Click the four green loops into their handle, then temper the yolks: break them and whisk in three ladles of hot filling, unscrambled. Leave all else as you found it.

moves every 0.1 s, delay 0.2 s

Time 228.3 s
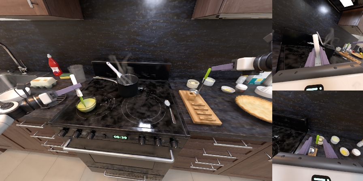C534 R618548376494547588600500506050e637536247 L414569364564500577569457442019e377577238 E494535

L521508526501500501500
L525499529503500504500
L523490527503499504500
L514493517499499499500
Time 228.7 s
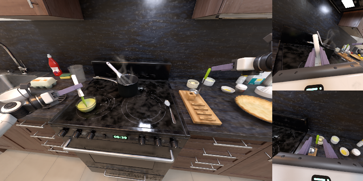C534 R618548376495547588600500506050e637536246 L420571371565500576568454443019e383579246 E494535

L504502504495500495500
L490507488498500497500e492500487
L478507475501500501500
L474501469501500500500
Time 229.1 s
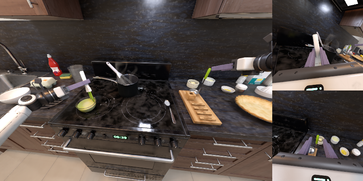C534 R618548376495547588600500506050e637537246 L425570376564500576567451444019e383579248 E494535

L477494471499501499500
L486492483502501502500
L496494497505500506500
L511504513502500502500
